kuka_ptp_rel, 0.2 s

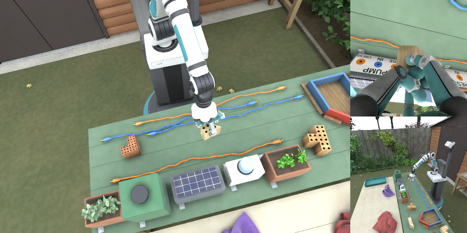R joints -11 16 109 -1 45 -41, 583 101 164, 18 2 -98, 60 79 12, 53, tips 0 30 96, 5 -1 145, 16 22 108, -26 39 147, 15 4 114. Torso joints 668. Base. Camera 986 -9 1028, -48 -1 -88, 16 98 -10

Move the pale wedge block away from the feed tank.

PTP_REL {A1 -4.89, A2 1.41, A3 -1.79, A4 -0.18, A5 0.80, A6 1.98}
GRIP(37.8)
